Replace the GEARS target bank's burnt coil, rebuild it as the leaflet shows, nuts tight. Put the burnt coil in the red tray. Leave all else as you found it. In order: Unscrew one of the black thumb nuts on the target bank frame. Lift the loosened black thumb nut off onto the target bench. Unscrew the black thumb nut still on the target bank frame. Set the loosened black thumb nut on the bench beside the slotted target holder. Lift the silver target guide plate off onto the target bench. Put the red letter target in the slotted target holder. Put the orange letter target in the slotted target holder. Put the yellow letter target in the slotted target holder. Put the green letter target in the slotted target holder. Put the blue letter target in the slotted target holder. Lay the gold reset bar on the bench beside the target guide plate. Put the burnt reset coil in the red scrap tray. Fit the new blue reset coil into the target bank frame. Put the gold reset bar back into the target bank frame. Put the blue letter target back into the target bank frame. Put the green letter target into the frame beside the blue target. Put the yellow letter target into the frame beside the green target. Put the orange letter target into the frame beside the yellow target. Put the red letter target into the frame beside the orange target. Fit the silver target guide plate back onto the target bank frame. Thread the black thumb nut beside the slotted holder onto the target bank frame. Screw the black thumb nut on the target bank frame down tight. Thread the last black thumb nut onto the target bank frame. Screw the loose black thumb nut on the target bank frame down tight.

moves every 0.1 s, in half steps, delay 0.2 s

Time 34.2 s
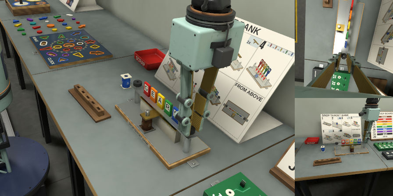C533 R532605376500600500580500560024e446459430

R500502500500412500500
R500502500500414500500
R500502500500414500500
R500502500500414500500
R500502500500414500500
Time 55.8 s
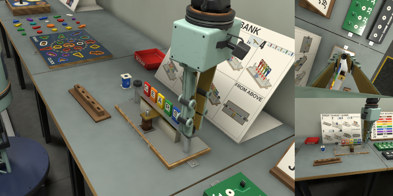C533 R532605376500600500431500428024e446459430

R500502500500502500508
hold
hold
hold
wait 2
R500498500500524500500
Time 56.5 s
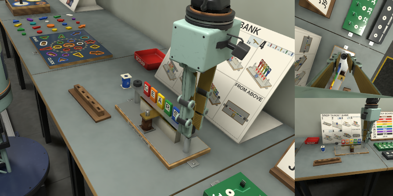C533 R532605376500600500431500428032e446459430

R500498500500558500500
R500500500500580500500
R500500500500588500500
R500500500500588500500
R500500500500586500500
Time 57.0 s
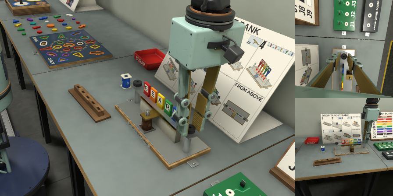C533 R532605376500600500407500462032e446459430

R500500500500586500500
R500500500500586500500
R500500500500586500500
R500500500500586500500
R500500500500588500500
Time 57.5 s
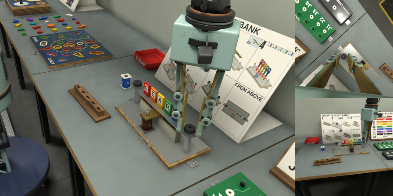C533 R532605376500600500408500538032e446459430

R500500500500586500500
R500500500500586500500
R500500500500586500500
R500500500500588500500
R500500500500586500500
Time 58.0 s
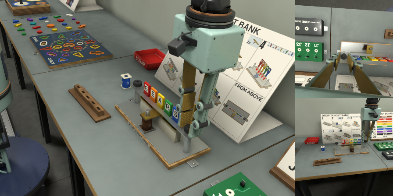C533 R532605376500600500461500592032e446459430

R500500500500586500500
R500500500500586500500
R500500500500586500500
R500500500500586500500
R500500500500588500500
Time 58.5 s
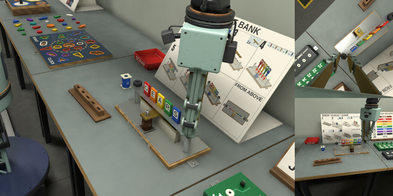C533 R532605376500600500537500593032e446459430

R500500500500586500500
R500500500500586500500
R500500500500586500500
R500500500500586500500
R500500500500588500500
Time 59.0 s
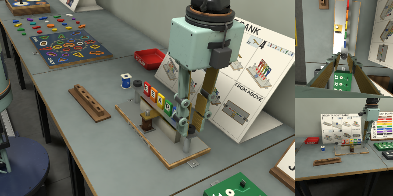C533 R532605376500600500592500540032e446459430

R500500500500586500500
R500500500500586500500
R500500500500586500500
R500500500500586500500
R500500500500562500500
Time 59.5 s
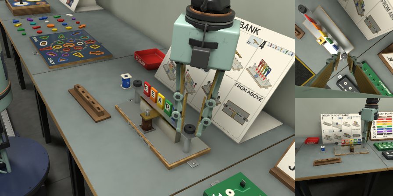C533 R532605376500600500593500464032e446459430

R500500500500528500500
hold
R500500500500500500468
hold
hold
hold
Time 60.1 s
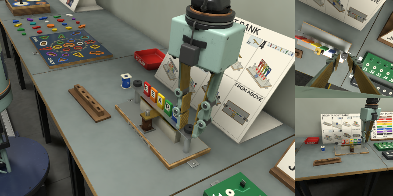C533 R532605376500600500574500433032e446459430

hold
hold
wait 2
R501500502500464500500
R501500502500430500500
R501500502500414500500
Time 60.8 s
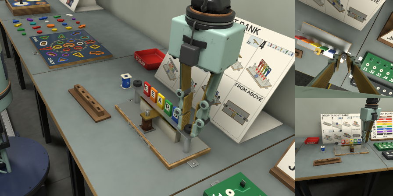C533 R532605376500600500574500433024e446459430

R500500500500414500500
R500500500500412500500
R500500500500412500500
R501500502500414500500
R501500502500414500500
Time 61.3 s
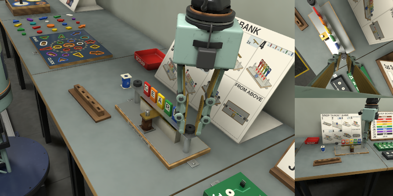C533 R532605376500600500600500497024e446459430

R501500502500414500500
R500500500500414500500
R500500500500412500500
R500500500500412500500
R500500500500412500500
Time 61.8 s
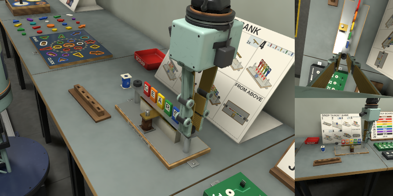C533 R532605376500600500573500568024e446459430

R500500500500414500500
R500500500500414500500
R500500500500414500500
R500500500500414500500
R500500500500414500500
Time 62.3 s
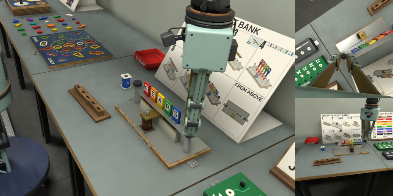C533 R532605376500600500504500600024e446459430

R500500500500412500500
R500500500500412500500
R500500500500414500500
R500500500500414500500
R500500500500414500500
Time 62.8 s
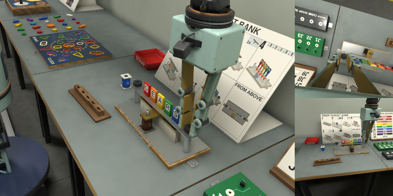C533 R532605376500600500432500574024e446459430

R500500500500414500500
R500500500500414500500
R500500500498414501500
R500502500498412501500
R500500500500412500500
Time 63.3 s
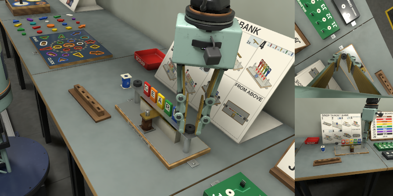C533 R532605376500600500400500505024e446459430

R500500500500414500500
R500500500500420500500
R500496500500448500500
R500492500
R500492500
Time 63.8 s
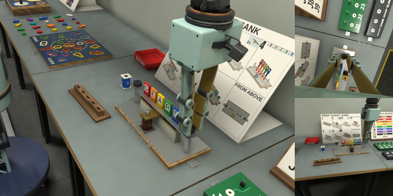C533 R532605377500600500425500434024e446459430

R500496500500500500500
hold
hold
R500492500
R498480499500502500500
R482466495500510500500
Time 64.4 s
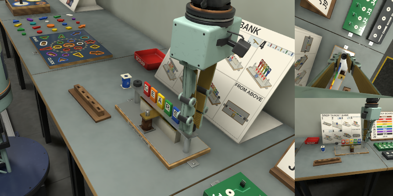C533 R532604376500600500431500428024e446458430

R462462491500522500500
R440474487502544499500
R428490482502562501500
R421508480502572501500
R421514480501574504500
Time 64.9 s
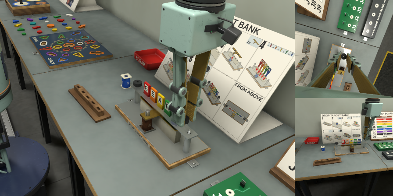C533 R525597375501600499420501440024e440451431

R421520480499574504500
R423524480499574502500
R423530482501574502500
R426534483501574502500
R430538482501574502500
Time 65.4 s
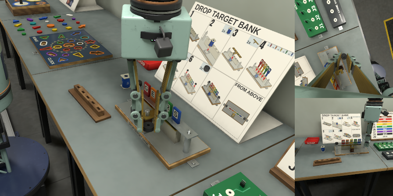C533 R505601370501600500400501502024e430444427

R434544483501570502500
R443554486501558502500
R455564489501544502500
R475562493499524502500
R491552499499508502500
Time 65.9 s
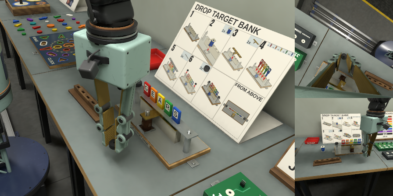C533 R487612365501600500420501560024e424444421

R500540500
R500528500
R500514500
hold
R500502500
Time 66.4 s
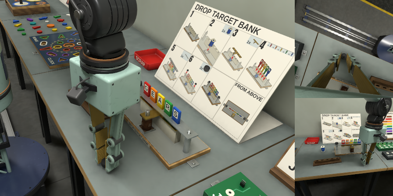C533 R484624365500600500427500568024e427450416

hold
R500502500500500500510
hold
hold
hold
R500496500
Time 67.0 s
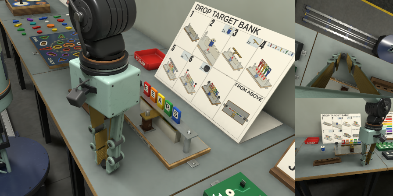C533 R484625365500600500427500568033e427450416

R500480500
R501460504500502500500
R505442522500514500500
R510434541500528500500
R514438559500548500500
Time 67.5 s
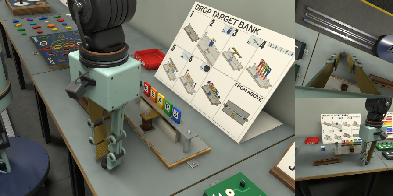C533 R484620365500600500428500569034e426448417

R516448566501562502500
R517458570502572501500
R518460574502574501500
R517464574502572499500
R517468576502572499500
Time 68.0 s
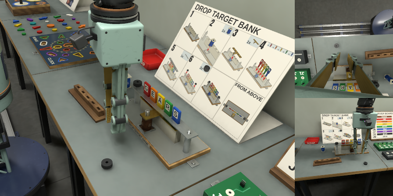C533 R488606381500600499470501596034e423437430

R517472576502572501500
R519472576504574501500
R520476578504572501500
R518476578502572499500
R518480578502572499500
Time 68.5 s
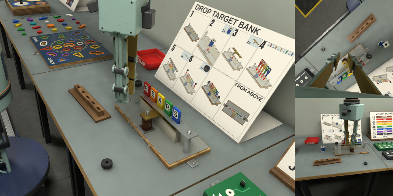C533 R492598400500600499535501594034e422429444

R518484580502572499500
R520490580504570499500
R520498578504562499500
R516514564504544501500
R511526549502524501500
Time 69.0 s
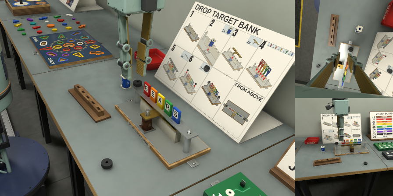C533 R497593421500600499584501555034e423424457

R506534525
R501530510502502499500
R499518498
R499506498
hold
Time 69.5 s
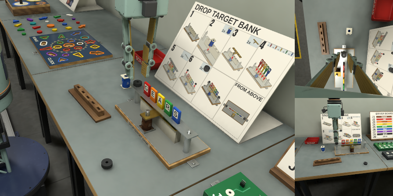C533 R499600429499600499591501541034e427426461

hold
R502508499
R502516499
R502524499
R500526500
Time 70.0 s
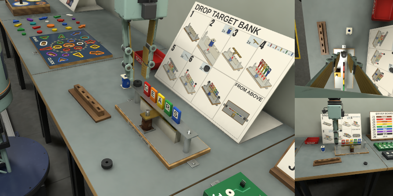C533 R499601429500600500591500541034e428427460

R500518500
hold
hold
R500498500502500499466
R500500500
